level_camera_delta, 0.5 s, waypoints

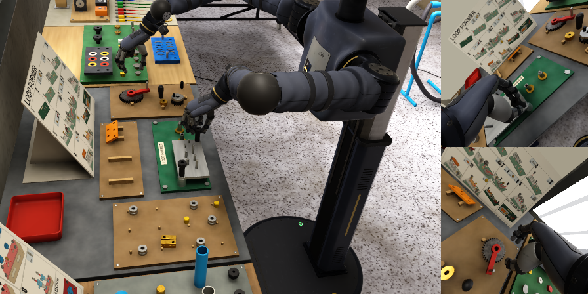R -246 778 1456, 0 100 0, -93 0 -36, 42, tips 15 18 124, 24 75 125, 6 75 125, -10 40 66, -21 39 60. L -6 809 1152, 0 100 -1, 100 0 -1, 17, tips 16 -30 124, 24 -62 125, 6 -62 125, -9 -40 60, -21 -40 55. Base. Camera 890, 5 60 80, 100 -8 0

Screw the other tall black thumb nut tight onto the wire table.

R500500500500500500499i500500500m500500500r500500499l501500499 L500500500501600499485t501475490i498512496m500513494r499499496l500499497 B500500500
